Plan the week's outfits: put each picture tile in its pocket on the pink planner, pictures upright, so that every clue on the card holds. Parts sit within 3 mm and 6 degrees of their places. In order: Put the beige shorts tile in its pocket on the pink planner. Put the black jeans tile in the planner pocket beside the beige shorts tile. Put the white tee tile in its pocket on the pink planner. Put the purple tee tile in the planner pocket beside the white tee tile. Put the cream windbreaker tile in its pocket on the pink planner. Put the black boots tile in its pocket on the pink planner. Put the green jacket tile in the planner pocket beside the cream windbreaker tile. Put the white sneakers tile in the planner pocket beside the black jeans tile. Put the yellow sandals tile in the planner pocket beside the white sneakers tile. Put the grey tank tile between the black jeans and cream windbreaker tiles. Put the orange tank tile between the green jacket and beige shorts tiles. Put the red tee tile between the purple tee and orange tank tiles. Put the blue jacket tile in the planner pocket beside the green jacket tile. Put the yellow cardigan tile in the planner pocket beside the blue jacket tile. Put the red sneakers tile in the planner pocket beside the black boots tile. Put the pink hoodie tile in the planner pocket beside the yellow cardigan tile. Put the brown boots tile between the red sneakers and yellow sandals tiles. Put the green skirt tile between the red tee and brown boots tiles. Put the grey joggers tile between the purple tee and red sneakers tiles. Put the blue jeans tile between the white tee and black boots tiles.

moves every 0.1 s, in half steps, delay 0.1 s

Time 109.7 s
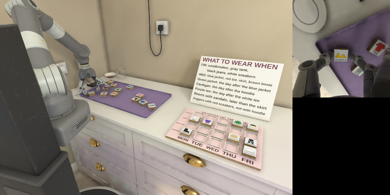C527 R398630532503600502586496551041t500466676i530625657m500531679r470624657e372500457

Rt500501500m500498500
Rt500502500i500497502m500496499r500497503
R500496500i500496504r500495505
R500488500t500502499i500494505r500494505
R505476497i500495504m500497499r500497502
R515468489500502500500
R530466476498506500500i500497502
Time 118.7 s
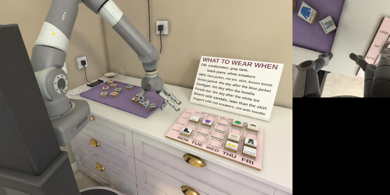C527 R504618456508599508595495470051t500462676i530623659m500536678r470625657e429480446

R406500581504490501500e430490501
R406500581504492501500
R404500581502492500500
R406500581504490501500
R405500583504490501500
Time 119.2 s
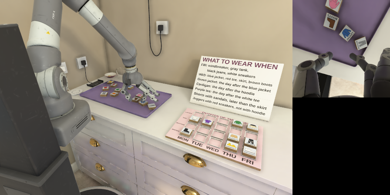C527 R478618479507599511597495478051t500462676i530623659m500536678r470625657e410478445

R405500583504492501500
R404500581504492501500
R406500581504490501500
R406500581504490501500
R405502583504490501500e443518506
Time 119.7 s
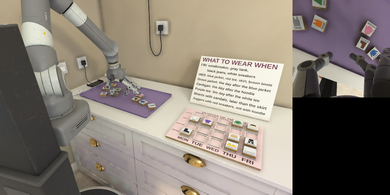C527 R449618504506599515599496487051t500462676i530623659m500536678r470625657e394481446

R406504581506492501500e444524510
R406508579506492501500
R413512575504490501500
R427516561504492501500
R444518547504496501500
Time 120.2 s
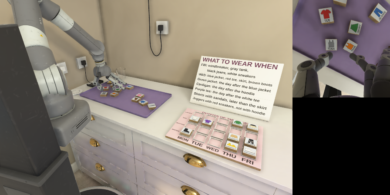C527 R427621522505598518600496494051t500462676i530623659m500536678r470625657e380488450

R467514529
R482510514502498500500
R492504506
hold
hold
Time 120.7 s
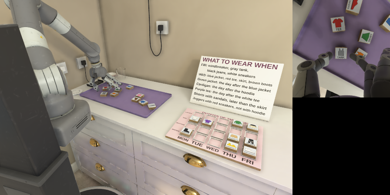C527 R422624527505598519600496495051t500462676i530623659m500536678r470625657e377491451

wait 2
R502512500
R502524498500500502500
R502528498
R502524498
R498516500
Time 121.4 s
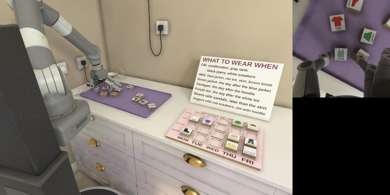C527 R422629527504598519600497495051t500462676i530623659m500536678r470625657e379493454

R500510500
hold
R500502500
hold
hold
Rt500504500i500502498m500495499
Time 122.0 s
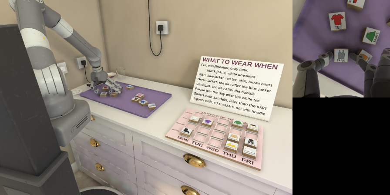C527 R422631527504598519600497495051t500462676i530623659m500536678r470625657e379494455

Rm500494499
Rt500504500m500495500
Rt500504500m500496500
Rt500504500m500496500
Rt500501500m500498500
R500498500i500501499m500497499r500496503
R500492500i500499500r500494505
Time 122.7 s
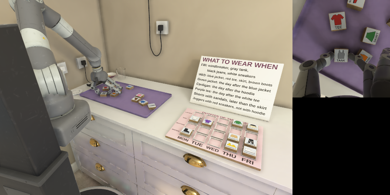C527 R422630527504598519600497495041t500466676i530622660m500531678r470624658e379494455

R502482498t500502499i500499501m500496499r500494505
R510472494r500495504
R522466486
R541466474500504500500
R560470462
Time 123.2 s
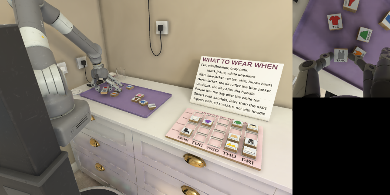C527 R427623524504598519600497494041t500466675i530620661m500530678r470617663e381489451

R581476449498506500500t500502500i500499500r500499501
R598482438498508500500e548474488
R606488432500508500500e553476491
R606492432500508500500i500497502
R606496432498510500500
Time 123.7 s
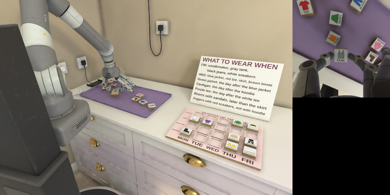C527 R456618505505598519599497487041t500466676i530617662m500530678r470616664e396482448

R606498432498510500500
R606500432500508500500
R606500432500508500500
R605500433500508498500
R605500433498508498500
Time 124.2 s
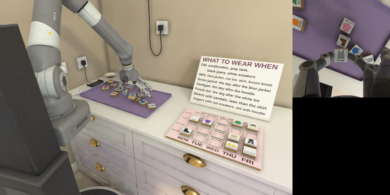C527 R482619488507598518598497480041t500466676i530616664m500530678r470616664e415479447

R606498432498510500500e562512508
R606500432500510500500e564514508
R606500432500508498500e569516505
R605500433500508498500
R605498433500508500500
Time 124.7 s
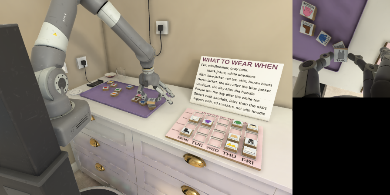C527 R514619468508598518596497471041t500466676i530616664m500530678r470616664e434483449

R604500431498508500500
R604500431498510498500
R606500432500510498500
R606498432500508498500
R606498432500508498500e574538488
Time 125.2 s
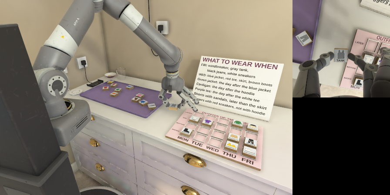C527 R541619450509598516593497464041t500466676i530616664m500530678r470616664e455491447

R603498433500508498500e575544484
R603500433500508498500e579546477
R606500432500508498500e578548470
R606500432500508498500
R606500432500510498500
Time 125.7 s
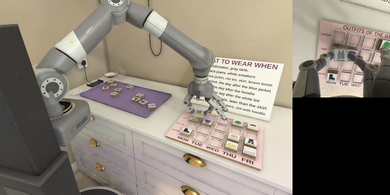C527 R570619432510598516591497458041t500466676i530616664m500530678r470616664e477505440

R606500432500510498500
R606500432500508498500
R603502435501508496500
R593506441501508496500
R584510447501506496500
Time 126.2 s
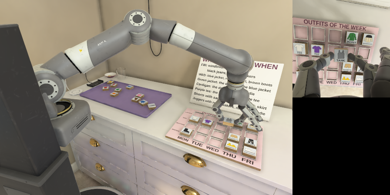C527 R598619413511598515587497451041t500466676i530616664m500530678r470616664e497523423

R576512454501506496500
R566514460500506498500
R550514470500504498500
R531512482
R516506493501502496500
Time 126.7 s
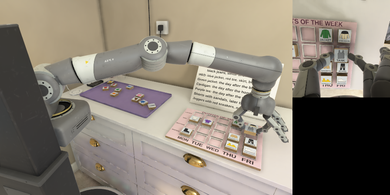C527 R613623403512598514585497447041t500466676i530616664m500530678r470616664e507543406

hold
hold
hold
hold
R500506500
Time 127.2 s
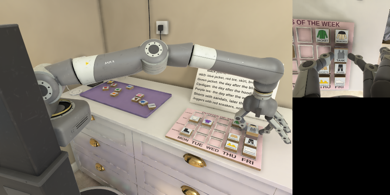C527 R614623403513598514584496447041t500466676i530616664m500530678r470616664e507543406

R502514500502500502500
R502518500
R502516498
R500510502
R500508500
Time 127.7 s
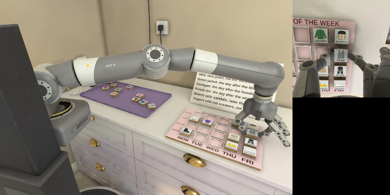C527 R614627404512598515584498447041t500466676i530616664m500530678r470616664e508547404

hold
R500502500
hold
hold
R502498500497500503500
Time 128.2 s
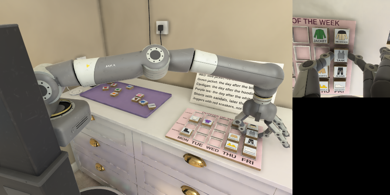C527 R614628403512598515584498446041t500466676i530616664m500530678r470616664e508547404

R502494500493500505500
R504494499491500504500
R500496500493500505500e508566436
R494506501495500505500e504560444
R494508501t500502500e500530473
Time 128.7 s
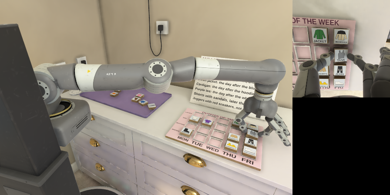C527 R614627403508599508584497446038t500467676i530616664m500528677r470616664e510560392

R495506503e500502502
Re500484520
R498506500e499482522
hold
hold
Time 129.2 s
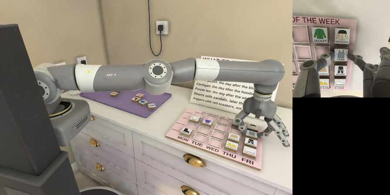C527 R614628404508599508585498447038t500467676i530616664m500529677r470616664e510558395

R500506500
Rt500501500m500499500
Rt500499500m500501500
R500502500t500498500m500502500e500508492
R500496498t500497500m500503500
R500488498t500496500m500503500e500486508
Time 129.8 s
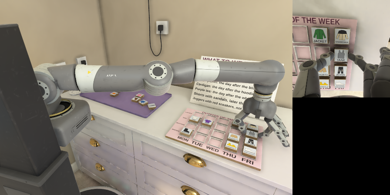C527 R614628403508599508584498447043t500466676i530616664m500532678r470616664e510559394

R495480505t500496500m500503500e497454540
R487476511500496500500i500504497m500503500r500504497
R478476518500494500500i500506495r500506495
R468480524498492500500i500507495r500507494
R461482528498490502500i500505496
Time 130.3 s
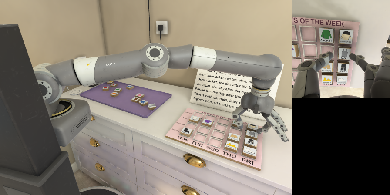C527 R610622407508599509587498450050t500462676i530622659m500535678r470621660e507542409

R449484536498486502500i500503498r500503497
R437486543498484502500
R425486553498482502500i500503497r500501499
R415490561498478502500i500502498
R405494569498474502500i500502498
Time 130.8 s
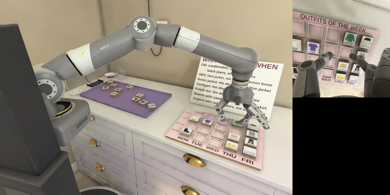C527 R591619420506599509594497465050t500462676i530623659m500536678r470624657e494520428

R398496571496472501500i500503497r500501500e431434562
R395496573495474503500e430442556
R397498573497474503500e430446546
R400500572498474502500
R400500572498474502500
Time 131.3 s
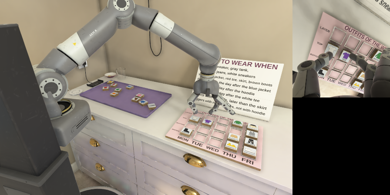C527 R560619441504600508600496492050t500462676i530623659m500536678r470625657e474502442

R399498574497472503500
R398500571497472503500
R398500571498474502500
R400498572498474502500
R400500572498474502500e430474519
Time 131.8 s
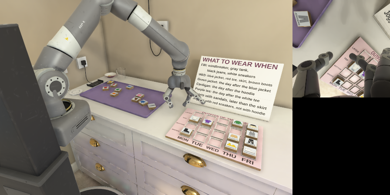C527 R532618461502600507598497518050t500462676i530623659m500536678r470625657e454491447

R398500571498474502500
R398500571496474499500
R400500572498472500500
R400500572498472502500
R398500571498474502500
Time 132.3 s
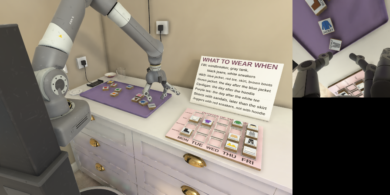C527 R507618479501600505591496541050t500462676i530623659m500536678r470625657e436484449

R397500573498474500500
R398500571498474500500
R400500572498474500500
R400500572498474500500e444500510
R398500571500474500500e446504510
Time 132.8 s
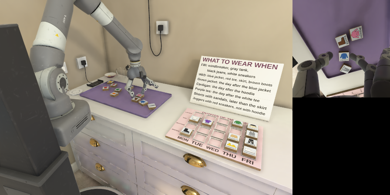C527 R479618498501600504578496562050t500462676i530623659m500536678r470625657e420483451

R398502571500474500500
R400504572498472500500
R400508570498474500500
R403512566500476500500
R418516555500478500500
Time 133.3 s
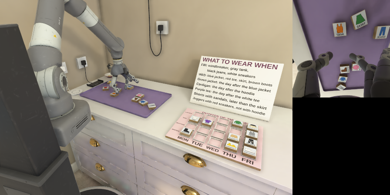C527 R451620518501600503560497580050t500462676i530623659m500536678r470625657e407486455

R437518543500482500500
R458516530500490500500
R478510518502494500500
R490506506
hold
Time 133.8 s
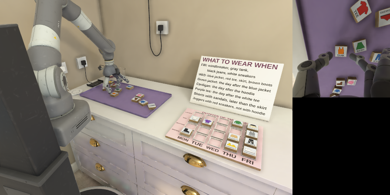C527 R440624525502600503552497585050t500462676i530623659m500536678r470625657e403489458

hold
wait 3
R502500500
hold
hold
hold
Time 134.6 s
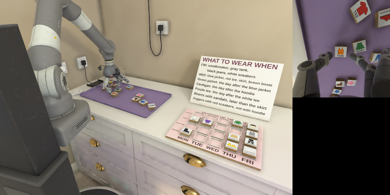C527 R441624525501600503552497585050t500462676i530623659m500536678r470625657e404489458

R500510498
R502522498
R502528498
R502524500
R500518500
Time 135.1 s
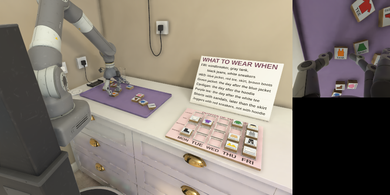C527 R441629525501600503552497585050t500462676i530623659m500536678r470625657e404492461

R500510500
R500504500
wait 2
Rt500505500i500502498m500496500
hold
Rt500505500m500496500
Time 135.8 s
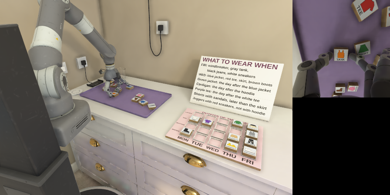C527 R441630525501600503552497585045t500465676i530622660m500533678r470625657e404492461

Rt500505500m500496500
Rt500505500m500496500
Rt500502500i500502498m500498500r500499501
R500496500i500501499r500497502
R500488500i500499500r500496503
R505478497m500497499r500496503
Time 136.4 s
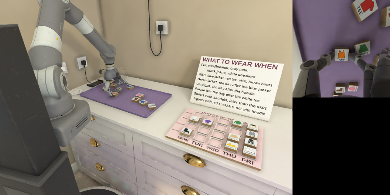C527 R441629525501600503552497585041t500468676i530619662m500532678r470622659e404492461

R512468490498502500500t500501499i500501499r500495504e493486486
R527466479498508500500
R544468467500514500500
R570472452500520500500i500503497r500498502
R587478440500524500500
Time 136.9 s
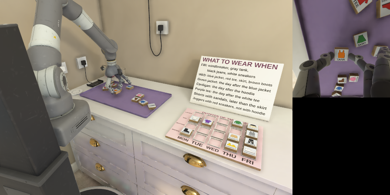C527 R449621519502600503559497581041t500467676i530616664m500531678r470617663e407486455

R597484432500526500500
R600490430500528500500
R600494428498530500500
R600498428498528498500
R600500428500528498500e541502499
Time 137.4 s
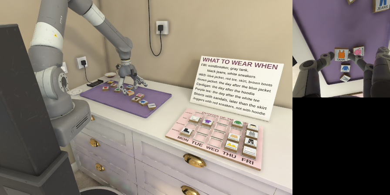C527 R476618500503600502578497563041t500467676i530614666m500531678r470616664e419483451

R600500430500528500500
R600500430500528500500
R600500430500528498500
R600498428498528498500
R600500430498528498500
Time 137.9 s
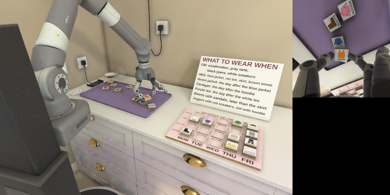C527 R506618479504600501593496537041t500467676i530614666m500531678r470616664e433485451

R600500430500528498500
R600500428500530498500
R600498428500528498500e561530501
R598500430500528500500
R600500430500528498500
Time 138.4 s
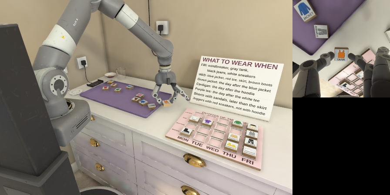C527 R534618459504600500599496510041t500467676i530614666m500531678r470616664e450492451

R600500428500528498500
R598500430500528498500
R600500430500528498500
R600498430500528498500
R600498428500528498500
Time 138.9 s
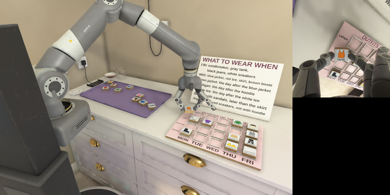C527 R562618440504600499598496483041t500467676i530614666m500531678r470616664e471504446

R600500428500528498500e572558471
R600504428501528496500
R597508432501528496500
R595510431500528498500
R585512439500524498500
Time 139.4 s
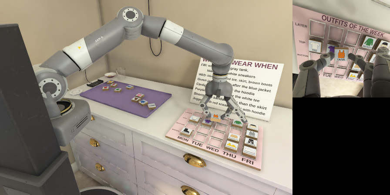C527 R586619422504600498591495460041t500467676i530614666m500531678r470616664e492523434

R570516452501518496500
R548514470501514496500
R527510481
R514506493500502498500
R504502499500502498500
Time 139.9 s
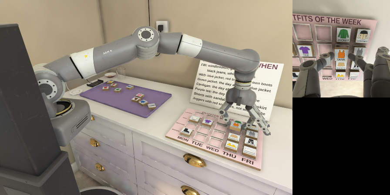C527 R600623412504600497585495448041t500467676i530614666m500531678r470616664e501535424

hold
hold
hold
R500506500
R498514500502500498500
